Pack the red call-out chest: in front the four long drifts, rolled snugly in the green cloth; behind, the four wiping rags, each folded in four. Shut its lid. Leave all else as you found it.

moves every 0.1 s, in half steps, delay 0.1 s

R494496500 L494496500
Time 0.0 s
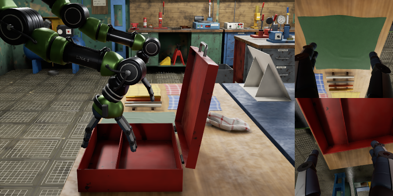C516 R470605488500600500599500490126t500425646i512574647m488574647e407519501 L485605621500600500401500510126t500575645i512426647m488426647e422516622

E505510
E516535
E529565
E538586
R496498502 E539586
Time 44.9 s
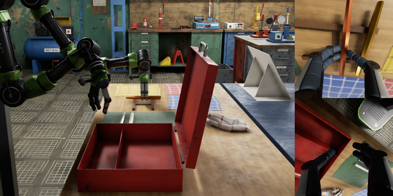C516 R452603574500600499437500578043t500470645i512530647m488530647e366589585 L493628712500600500500500600012t500515644i512486646m488486646e406576694

L481464427500536500500
L478472408500538500500
L475478397500540500500
L473484394500540500500
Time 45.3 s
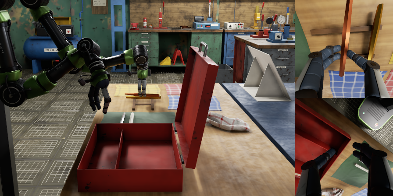C516 R452603574500600499437501578043t500470645i512530647m488530647e366589585 L491622702500600500517500598012t500515644i512486646m488486646e402579691

L474488400500540500500
L475492413500540500500
L476496426500540500500
L476498434500540500500
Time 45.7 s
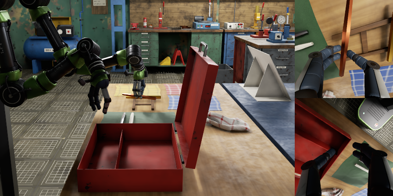C516 R452603574500600499437500578043t500470645i512530647m488530647e366589585 L487620686500600500539500592012t500515644i512486646m488486646e397581686

L477498438498540500500
L473498444498540500500
L475498446498540500500
L472498447500540500500
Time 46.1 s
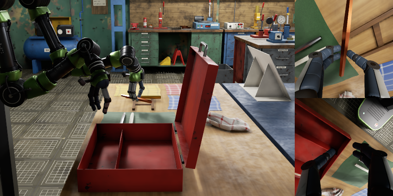C516 R452603574500600499437500578043t500470645i512530647m488530647e366589585 L484621675500600500558500581012t500515644i512486646m488486646e392583685

L474498450500540500500
L474498450500540500500
L473500452500540500500
L475500452498540500500
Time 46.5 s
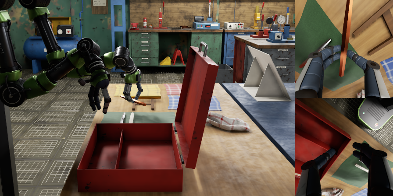C516 R452603574500600499437500578043t500470645i512530647m488530647e366589585 L479621667500600500575500566012t500514644i512486646m488486646e387585684

L475502452498540500500
L477502453498540500500
L479502451500540500500
L480502449500540500500
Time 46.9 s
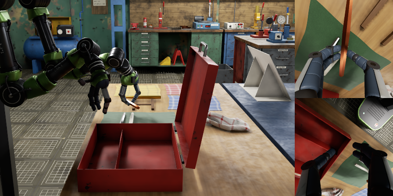C516 R452603574500600499437500578043t500470645i512530647m488530647e366589585 L476621659500600500588500548012t500515644i512486646m488486646e383586684

L483502446500540500500
L484504442498540500500
L487506439498540500500t500485494i500514494
L490518435500540500500
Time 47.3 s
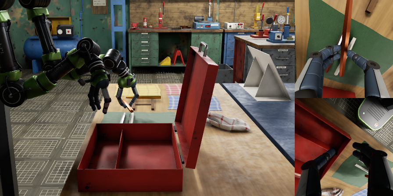C516 R452603574500600499437500578043t500470645i512530647m488530647e366589585 L473622650500600500596500527012t500515644i512486646m488486646e381586683

L493532432500538500500
L495540439500532500500
L494540449498526500500
L495528470498516500500
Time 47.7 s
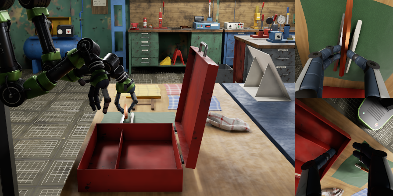C516 R452603574500600499437500578043t500470645i512530647m488530647e366589585 L472627640500600501600500506012t500515644i512486646m488486646e381586681

hold
hold
hold
hold
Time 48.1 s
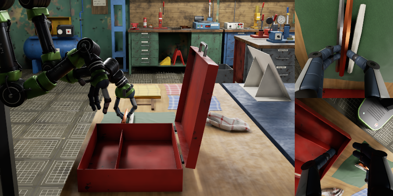C516 R452603574500600499437500578043t500470645i512530647m488530647e366589585 L472631636500600500600500499012t500515644i512486646m488486646e381586681

L500498500t500489495i500511496m500509497
Lt500496499i500504499m500503499
Lt500501500i500499500m500499500
L498498501t500502500i500498500m500498500
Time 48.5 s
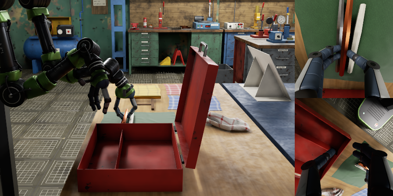C516 R452603574500600499437500578043t500470645i512530647m488530647e366589585 L472631636500600500600500499011t500514644i512486646m488486646e381586681

Lt500505501i500494501m500495501
Lt500505501m500495501
Lt500504501i500496500
Lt500503501i500498500
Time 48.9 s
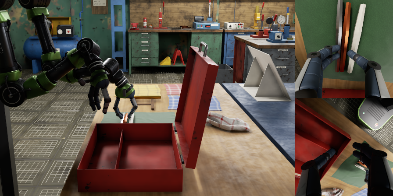C516 R452603574500600499437500578043t500470645i512530647m488530647e366589585 L472631636500600500600500499019t500518644i512482646m488482646e381586681

hold
Lm500499500
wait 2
L498480508t500503500i500497500m500497500
L500460516
L499448535500490498500m500498500
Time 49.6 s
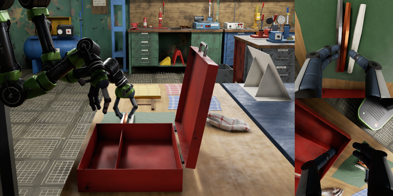C516 R452603574500600499437500578043t500470645i512530647m488530647e366589585 L472630636500600500600500499024t500521645i512480646m488480647e381586681

L501448552500478498500
L502456573500466500500
L502462587500460500500
L502472596500456500500
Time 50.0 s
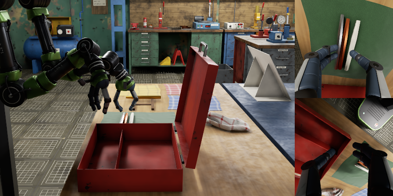C516 R452603574500600499437500578043t500470645i512530647m488530647e366589585 L472623643500600500600500508028t500523645i512478646m488478647e380586682

L504480598500456500500
L505488594502456500500
L508492589502456500500
L510496581502456500500
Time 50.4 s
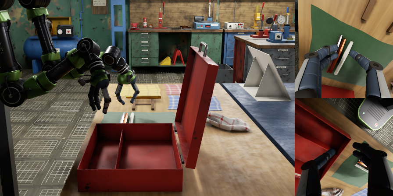C516 R452603574500600499437500578043t500470645i512530647m488530647e366589585 L473619658500600499595500532028t500523645i512478646m488478647e380587685

L513498578500454500500
L516498574500454500500
L519498573500456500500
L521498569502456500500
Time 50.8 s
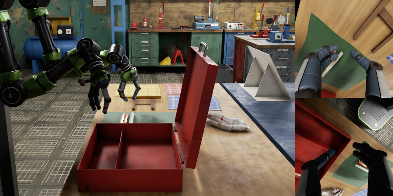C516 R452603574500600499437500578043t500470645i512530647m488530647e366589585 L475619671500600499584500554028t500523645i512478646m488478647e381587687

L522498568502456500500
L524498568502456500500
L526498567500456500500
L526498569500456500500
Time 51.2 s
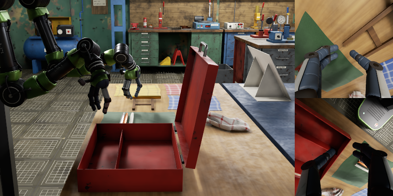C516 R452603574500600499437500578043t500470645i512530647m488530647e366589585 L479619682500600500568500573028t500523645i512478646m488478647e386585688

L528498569500456498500
L527498571502456499500
L527500571500456500500
L526498575500454500500
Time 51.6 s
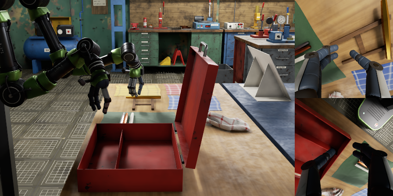C516 R452603574500600499437500578043t500470645i512530647m488530647e366589585 L484618693500600500548500588028t500523645i512478646m488478647e392583690

L523498578500456500500
L522500584502456500500
L523504588502460500500
L521518594500462500500
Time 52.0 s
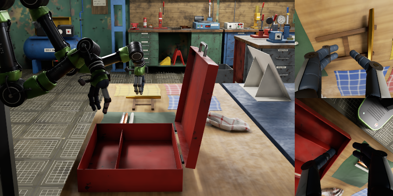C516 R452603574500600499437500578043t500470645i512530647m488530647e366589585 L488619706500600500525500597028t500523645i512478646m488478647e399580693

L520530598500466498500
L516536589500472498500
L512532573502478500500
L507520545
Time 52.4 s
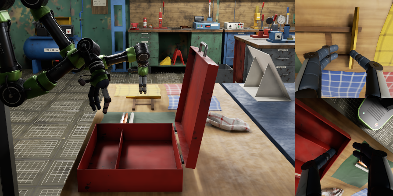C516 R452603574500600499437500578043t500470645i512530647m488530647e366589585 L492623721500600500505500600028t500523645i512478646m488478647e405577698

L502510523
L498502508500498498500
L498498501
hold
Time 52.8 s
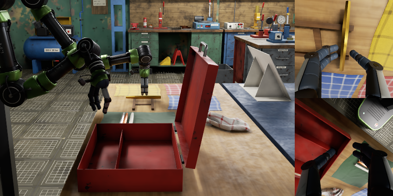C516 R452603574500600499437501578043t500470645i512530647m488530647e366589585 L493626727500600500499500600028t500523645i512478646m488478647e407576700

hold
L498512500
L498526500
L496538499
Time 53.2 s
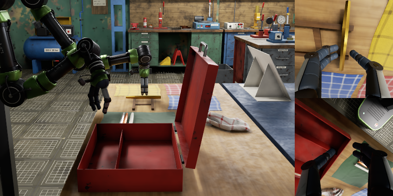C516 R452603574500600499437501578043t500470645i512530647m488530647e366589585 L493626727500600500499500600028t500523645i512478646m488478647e407576700

L496538499
L496528499
L498514500500500500500
hold
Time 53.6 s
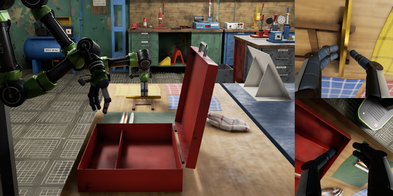C516 R452603574500600499437501578043t500470645i512530647m488530647e366589585 L493632727500600500499500600028t500523645i512478646m488478647e407576700

hold
hold
Lt500492500i500507500m500508500
Lt500498500i500501500m500502500
Lt500492498i500505499m500506498
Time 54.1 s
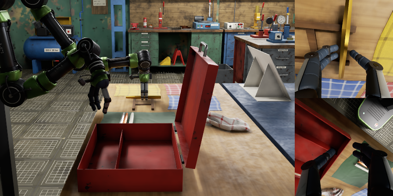C516 R452603574500600499437501578043t500470645i512530647m488530647e366589585 L493632727500600500499500600026t500522645i512479646m488479647e407576700

Lt500495500i500504500m500505500
Lt500496500m500504500
Lt500502501i500500501m500498501
Lt500495498i500503499m500504498
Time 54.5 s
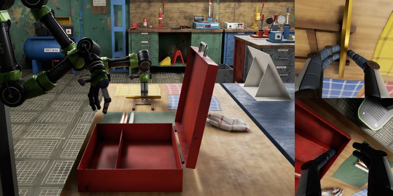C516 R452603574500600499437501578043t500470645i512530647m488530647e366589585 L493632727500600500499500600016t500516645i512483647m488483647e407576700

Lt500487494i500509496m500510495
Lt500482491i500513494m500514494
Lt500484493
Li500513495m500514495
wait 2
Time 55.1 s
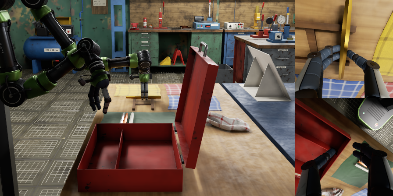C516 R452603574500600499437501578043t500470645i512530647m488530647e366589585 L493633727500600500499500600013t500514644i512484646m488484646e407576700

hold
L497478497
L497460495
L496448483500508500500
L494448467500516500500
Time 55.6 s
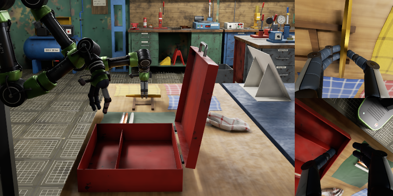C516 R452603574500600499437501578043t500470645i512530647m488530647e366589585 L493630726500600500499500600013t500514644i512484646m488485646e407576700

L490456444500526500500
L485464422500532500500
L482472400500534500500
L479478387500536500500
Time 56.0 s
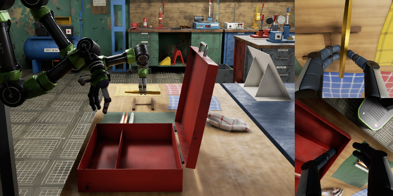C516 R452603574500600499437501578043t500470645i512530647m488530647e366589585 L491623718500600500513500599013t500514644i512484646m488485646e404578697

L479482381500536500500
L478486383500536500500
L480490394500536500500
L481494406498536500500
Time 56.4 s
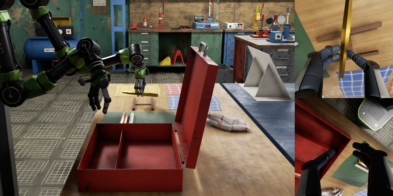C516 R452603574500600499437500578043t500470645i512530647m488530647e366589585 L488621699500600501533499595013t500514644i512484646m488485646e398581691

L480496418498536500500
L480496427498538500500
L480498431500538500500
L480498433500538500500
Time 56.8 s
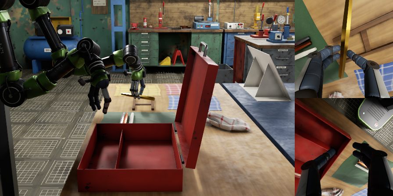C516 R452603574500600499437500578043t500470645i512530647m488530647e366589585 L485620685500600500551500586013t500514644i512484646m488485646e394582687

L481498435500538500500
L479498439500538500500
L480498441498538500500
L479498443498538500500
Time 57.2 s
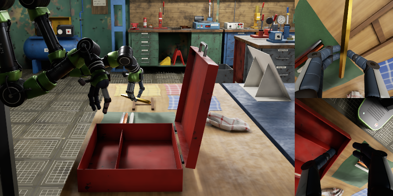C516 R452603574500600499437500578043t500470645i512530647m488530647e366589585 L483621675500600501568500573013t500514644i512484646m488485646e390584685

L479500443498538500500
L481500444500538500500
L481500444500538500500
L481500446500538500500
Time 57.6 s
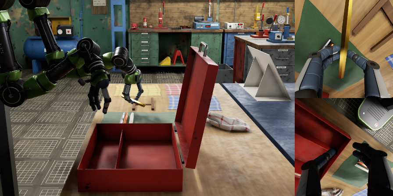C516 R452603574500600499437500578043t500470645i512530647m488530647e366589585 L480621666500600500582500557013t500514644i512484646m488485646e386585684

L481500444500538500500
L483500444498538500500
L484502442498538500500
L486502441498538500500
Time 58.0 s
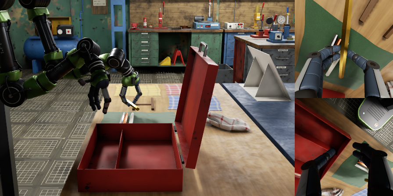C516 R452603574500600499437500578043t500470645i512530647m488530647e366589585 L477622657500600500592500538013t500514644i512484646m488485646e384586683

L487502439500538500500
L489506437500538500500
L490518433500538500500
L493530432498536500500
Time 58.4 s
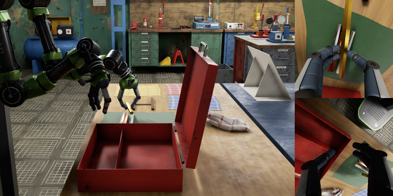C516 R452603574500600499437500578043t500470645i512530647m488530647e366589585 L475623647500600500598500517013t500514644i512484646m488485646e383586682

L495538439498532500500
L496536451498524500500
L497524470498516500500
hold
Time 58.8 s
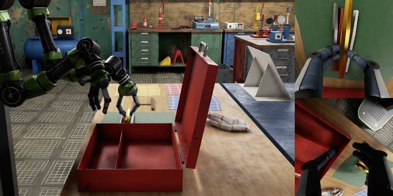C516 R452603574500600499437500578043t500470645i512530647m488530647e366589585 L475629637500600500600500500013t500514644i512484646m488485646e383585680

hold
hold
hold
L498498501t500492497i500507498m500507498
Lt500501500i500501500m500501500
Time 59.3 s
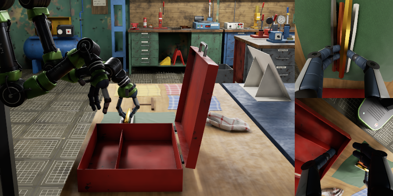C516 R452603574500600499437500578043t500470645i512530647m488530647e366589585 L475630636500600500600500498013t500514644i512484646m488485646e383585680

Lt500501500i500499500m500499500
L498498500t500502500i500498500m500498500
Lt500504500m500496500
Lt500504501i500497501
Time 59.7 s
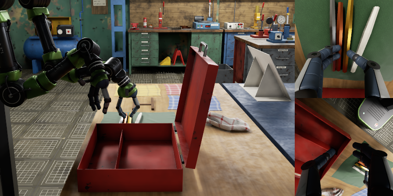C516 R452603574500600499437500578043t500470645i512530647m488530647e366589585 L475630636500600500600500498016t500516644i512483646m488483646e383585680

Lt500504501m500498500
hold
Li500499500
Li500499500m500499500
Li500499500
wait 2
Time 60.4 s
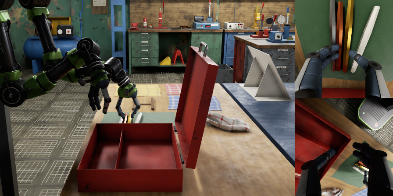C516 R452603574500600499437500578043t500470645i512530647m488530647e366589585 L475630636500600500600500498023t500521645i512480647m488480646e383585680

L504496501t500501500i500499500
L508492502
L518488501
L524488502
L532490502500504500500
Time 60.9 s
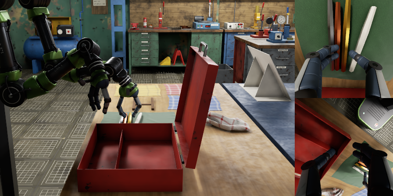C516 R452603574500600499437500578043t500470645i512530647m488530647e366589585 L477629636500600500600500498024t500521645i512480647m488480646e384585679

L539494502500506498500
L541500502500508498500
L539502502500508500500
L528506503500508500500
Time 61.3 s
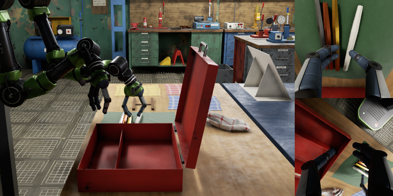C516 R452603574500600499437500578043t500470645i512530647m488530647e366589585 L483629636500600500600500495024t500521645i512480647m488480646e389583678

L520510503500506500500
L510514502
L504516501
L500512500
